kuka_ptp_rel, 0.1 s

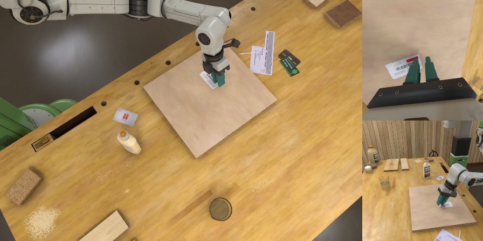R joints 11 65 59 70 -61 -87 108, 751 -490 49, 2 -37 -93, 3 -93 37, 18. Torso joints 406. Camera 346 -805 993, 19 27 -94, 81 -59 -1

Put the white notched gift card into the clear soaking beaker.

PTP_REL {A1 -0.04, A2 -0.18, A3 0.10, A4 0.21, A5 0.11, A6 0.07, A7 -0.14}
